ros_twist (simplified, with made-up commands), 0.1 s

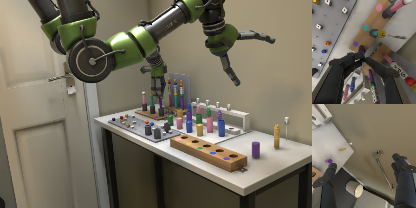R 578 -349 300, 78 -24 -58, 47 -39 79, 126, tips 0 -75 146, 12 74 147, -12 74 147. L 656 225 108, 5 3 -100, 87 49 5, 4, tips 0 11 146, 12 -10 146, -12 -11 147. Base. Camera -174 -952 416, 55 80 -24, 81 -58 -7

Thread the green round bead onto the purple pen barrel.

right_twist: {linear: {x: 0.000, y: 0.000, z: 0.000}, angular: {x: 0.00, y: 0.00, z: 0.00}}
right_gripper: {position: 0.126}
right_thumb: {thumb_x: 0.000, thumb_y: 0.000, thumb_z: 0.000}
right_index: {index_x: 0.000, index_y: 0.000, index_z: 0.000}
right_middle: {middle_x: 0.000, middle_y: 0.000, middle_z: 0.000}
left_twist: {linear: {x: 0.000, y: 0.000, z: 0.000}, angular: {x: 0.00, y: 0.00, z: 0.00}}
left_gripper: {position: 0.005}
left_thumb: {thumb_x: 0.000, thumb_y: 0.021, thumb_z: 0.000}
left_index: {index_x: 0.000, index_y: -0.021, index_z: 0.000}
left_middle: {middle_x: 0.000, middle_y: -0.020, middle_z: 0.000}
cmd_vel: {linear: {x: 0.000, y: 0.000}, angular: {z: 0.00}}
